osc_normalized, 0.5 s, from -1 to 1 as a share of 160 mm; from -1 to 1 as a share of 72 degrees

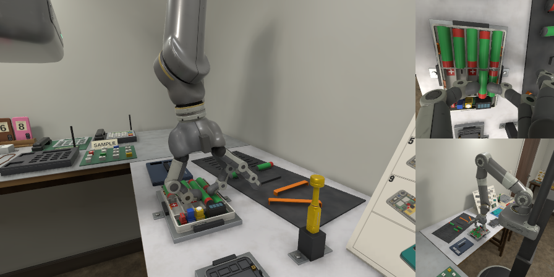R 393 -15 33, 14 -2 -99, 98 -13 14, 12, tips 0 -21 158, 30 110 168, 0 14 160, -30 111 167. Camera 184 -407 270, 47 85 -24, 87 -49 -3

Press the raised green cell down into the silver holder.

[0.124, -0.017, 0.082, 0.000, 0.000, 0.000, 0.67, 0.000, -0.014, 0.001, 0.000, 0.081, -0.059, 0.000, 0.041, 0.000, 0.000, 0.078, -0.057]
